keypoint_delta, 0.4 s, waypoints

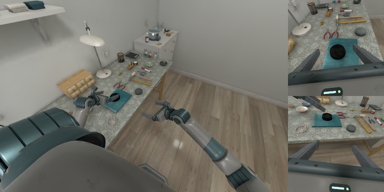R 46 625 423, -58 56 59, 71 0 70, 128. L -280 622 558, 24 57 78, 96 0 -30, 128. Camera 733, 0 76 66, 100 0 0

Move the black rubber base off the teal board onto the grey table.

R478534508500500500500500500 L511530493495500507493500497
